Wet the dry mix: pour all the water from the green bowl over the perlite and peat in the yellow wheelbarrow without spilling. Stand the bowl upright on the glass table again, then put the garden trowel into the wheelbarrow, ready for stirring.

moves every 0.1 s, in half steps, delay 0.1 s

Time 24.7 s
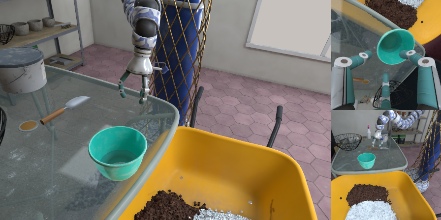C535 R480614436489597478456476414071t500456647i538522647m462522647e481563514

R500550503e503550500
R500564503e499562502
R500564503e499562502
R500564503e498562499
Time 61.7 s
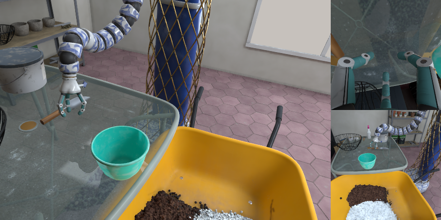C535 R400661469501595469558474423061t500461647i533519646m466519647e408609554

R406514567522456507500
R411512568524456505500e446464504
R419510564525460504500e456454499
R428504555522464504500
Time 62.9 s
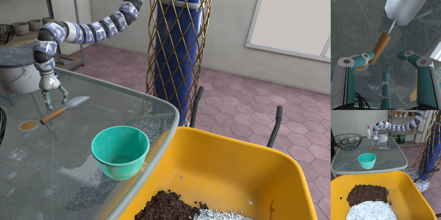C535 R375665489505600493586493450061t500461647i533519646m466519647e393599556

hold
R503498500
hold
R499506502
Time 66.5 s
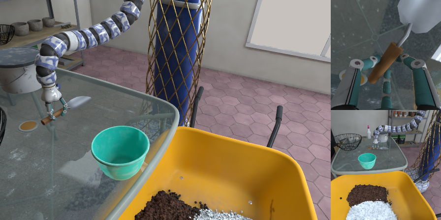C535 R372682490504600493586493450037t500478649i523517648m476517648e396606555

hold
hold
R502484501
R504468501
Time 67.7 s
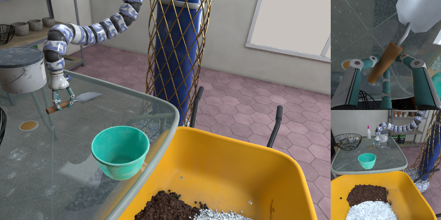C535 R386666488507598479574481436037t500477649i523516648m477516648e392604567

R611490489473544482500
R612492488473544482500
R611492484475544481500
R613496483476544479500
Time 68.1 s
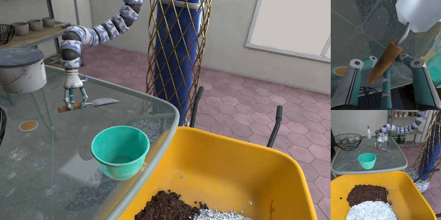C535 R403664486507593463556466424037t500477649i524516648m477516648e395610576

R613496478477544480500
R611496474479546479500
R609504472481546478500e569542505
R610504468484546478500
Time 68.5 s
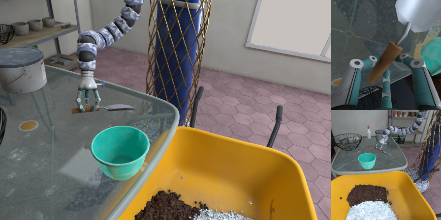C535 R419664482506587451532452418037t500477649i524515648m477516648e404617580

R609504462485546476500
R607506461488546476500
R609510462489546474500
R608510464491546476500
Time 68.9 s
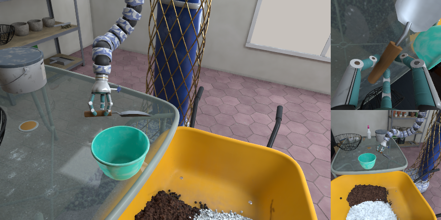C535 R436665475503582443505443418037t500477649i524515648m477516648e417623578

R609508465492546474500
R610504468494546475500
R610500471495546474500e611520469
R612494475497548475500e613512470
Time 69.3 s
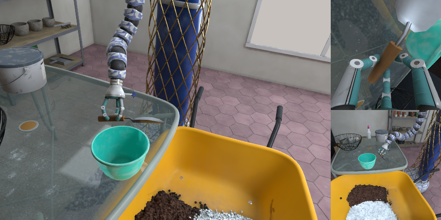C535 R452666470499580440477441423037t500477649i524515648m477516648e434629574

R615488482498548473500
R617482486499546474500
R619478492502546474500
R620474498502546474500
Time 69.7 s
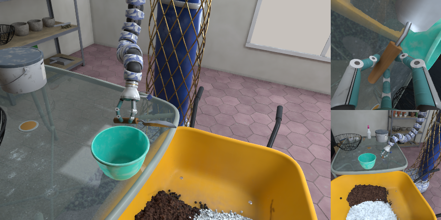C535 R469665466495580440450446433037t500477649i524515648m477516648e452631569

R619470505505546474500
R621466509507546475500
R626464513509546474500
R631466517511546476500
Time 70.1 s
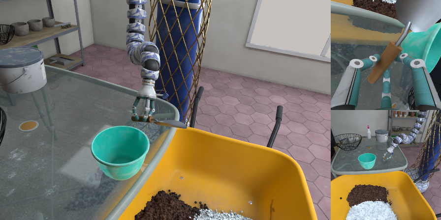C535 R488661467492582444428456447037t500477649i524515648m477516648e471628565

R643472521513544477500
R648486527517540481500
R651500529520534487500
R652510528523528493500
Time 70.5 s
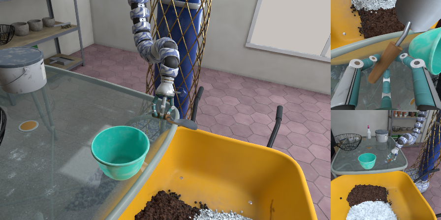C535 R509658470490587452412469463037t500477649i524515648m477516648e493622561

R648528530526520499500
R645540530528514503500
R631550529527506508500e599452462
R618552527526500509500
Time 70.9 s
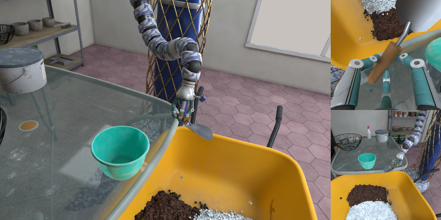C535 R532663474485593466408474469037t500477649i524515648m477516648e513614556

R601554526524498511500
R590550523523496510500
R580546523521496509500
R565534517515496507500
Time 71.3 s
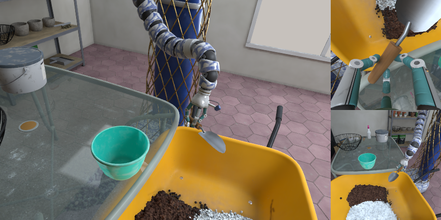C535 R548672478480596479410473465037t500477649i524515648m477516648e527606550

R549526515512496504500
R531514509
R514508508
hold
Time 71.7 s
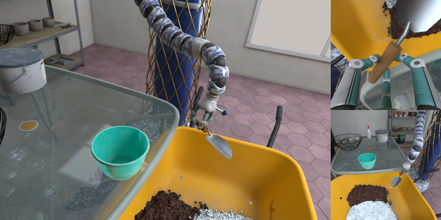C535 R556677480477596485412473462037t500477649i524515648m477516648e535599544

hold
hold
hold
hold
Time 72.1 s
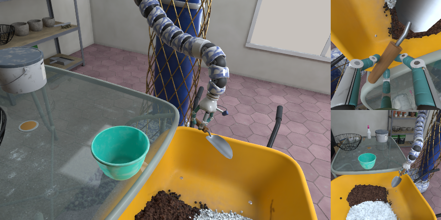C535 R556677480477596485412473461037t500477649i524515648m477516648e535599544

hold
R498498503
hold
hold
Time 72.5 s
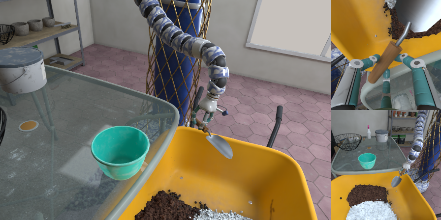C535 R556677480477596485412473461037t500477649i524515648m477516648e535599544

hold
hold
hold
hold
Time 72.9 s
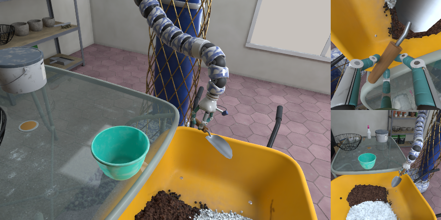C535 R556677480477596485412473461037t500477649i524515648m477516648e535599544

hold
hold
Re496490495
hold
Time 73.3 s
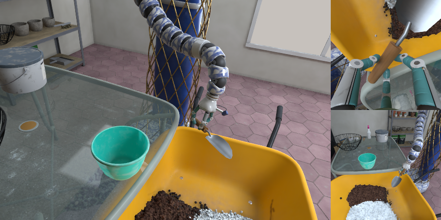C535 R556677480477596485412473461037t500477649i524515648m477516648e535599544

hold
Re493482490
hold
R502494501e491476486
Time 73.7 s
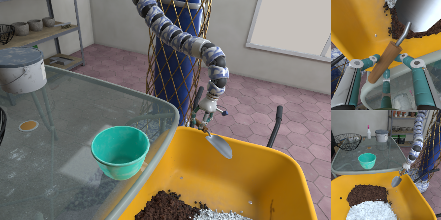C535 R556677480477596485412473461037t500477649i524515648m477516648e534597544

Re491476486
Re489474484
Re488474483
Re487472480
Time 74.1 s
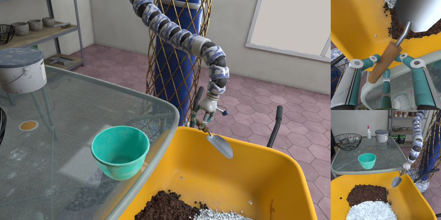C535 R556677480477596485412473461037t500477649i524515648m477516648e533594541

Re486466479
Re488462473
Re488456473
R499496502e493454470
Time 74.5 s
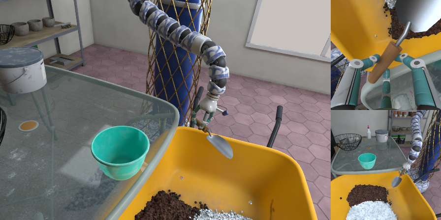C535 R556677480477596485412473462037t500477649i524515648m477516648e531589538

Re496450469
Re500450470
Re505448471
Re509448474
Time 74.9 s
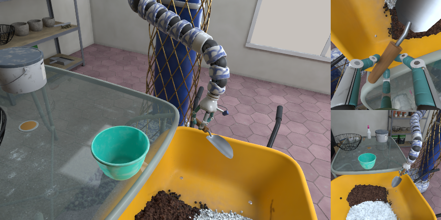C535 R556677480477596485412473461037t500477649i524515648m477516648e530581534

R499496502e514446475
Re519448479
Re523452483
R499494502e527454485
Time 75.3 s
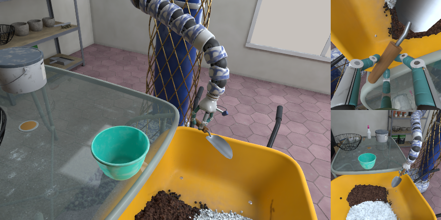C535 R556677480477596485412473461037t500477649i524515648m477516648e532574530

Re527460488
Re529466492
Re528468493
Re529474495
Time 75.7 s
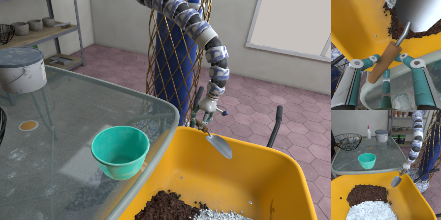C535 R556677480477596485412473461037t500477649i524515648m477516648e536567528

Re527478498
Re526480499
hold
hold
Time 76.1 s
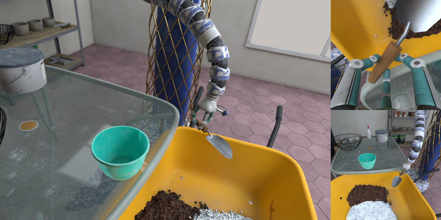C535 R556677480477596486412473461037t500477649i524515648m477516648e540564528

hold
hold
hold
hold
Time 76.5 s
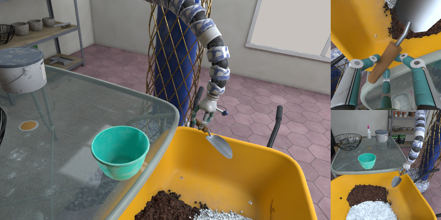C535 R556677480477596485412473461037t500477649i524515648m477516648e541563528

R500502503
R500508503e504508501
R500518503e504518501
R499526502e503524500
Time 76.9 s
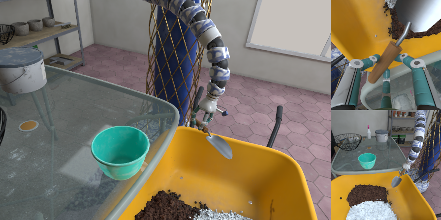C535 R556678480477596485412473461037t500477649i524515648m477516648e541564528

R499534502e501534498
R500542503e500542500
R500550503e501552498
R500558503e500562500
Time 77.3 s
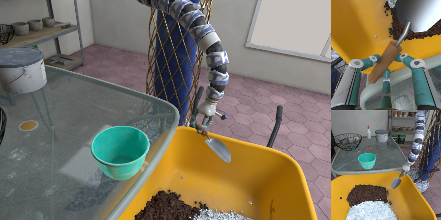C535 R556684480477596485412473461037t500477649i524515648m477516648e541569528

R499562502e500566500
R499558502e500560500
R499556502e500558500
R500550503e501552498
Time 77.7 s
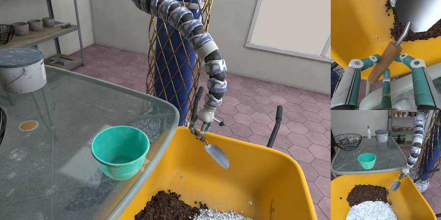C535 R556694480477596485412473461037t500477649i524515648m477516648e541579528

R500550503e503552500
R500546503e503546500
R500544503e501546498
R500544503e501546498
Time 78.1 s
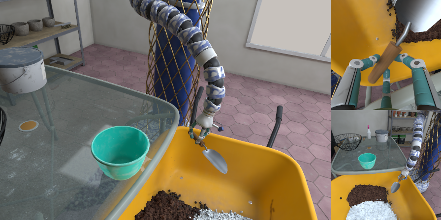C535 R556702480477596485412473461037t500477649i524515648m477516648e541587528

R500542503e501544498
R499544502e501546498
R499540502e501540498
R499542502e501544498
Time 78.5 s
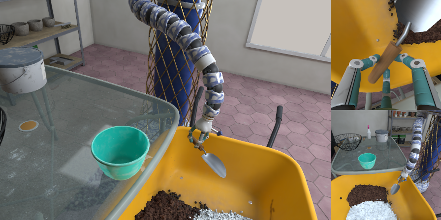C535 R556709480477596485412473461037t500477649i524515648m477516648e541595528

R500538503e501538498
R500542503e501542498
R500548503e501550498
R499550502e500550500
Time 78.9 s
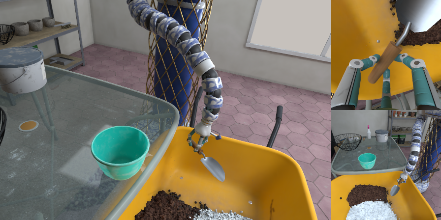C535 R556716480477596485412473461037t500477649i524515648m477516648e541601528

R500546500e501548498
R500546500e501548498
R500548503e501550498
R500548503e500548500
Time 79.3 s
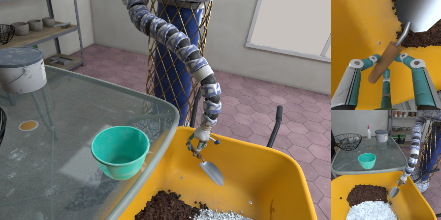C535 R556724480477596485412473461037t500477649i524515648m477516648e541609528

R500548503e501550498
R499546502e501546498
R500546500e501548498
R500548500e501550498
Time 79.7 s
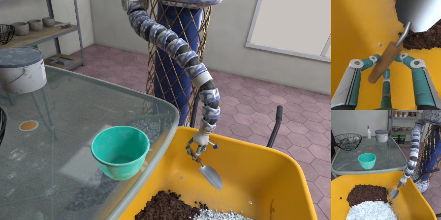C535 R556732480477596485412473461037t500477649i524515648m477516648e541617528

R500550500e501552498
R499552502e503552500
R500548503e502548501
R500544503e502544501
